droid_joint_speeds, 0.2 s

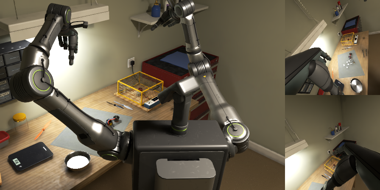R joints 106 12 75 23 -115 78, 699 38 1630, 33 64 -69, 91 -41 5, 114, tips 18 -13 147, 25 124 148, 5 125 149, -15 125 145, -33 123 122. L joints 29 146 96 142 -76 12, 386 449 1567, 0 0 -100, -100 0 0, 83, tips 18 13 147, 18 -124 148, 7 -52 89, -12 -47 83, -25 -45 74. Torso joints 778. Camera -845 220 2075, 86 -7 -50, -5 -100 4

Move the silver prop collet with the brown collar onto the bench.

[0.00, 0.00, 0.00, 0.00, 0.00, 0.00, 0.00, 0.000, 0.000, 0.000, -0.005, 0.000, 0.000, 0.000, -0.037, -0.002, 0.000, -0.015, 0.002, 0.000, 0.000, 0.000, 0.00, 0.00, 0.00, 0.00, 0.00, 0.00, 0.28, 0.000, 0.000, 0.000, 0.000, 0.000, 0.000, 0.000, 0.000, 0.000, 0.005, 0.000, -0.010, 0.000, 0.000, 0.000, 0.000]
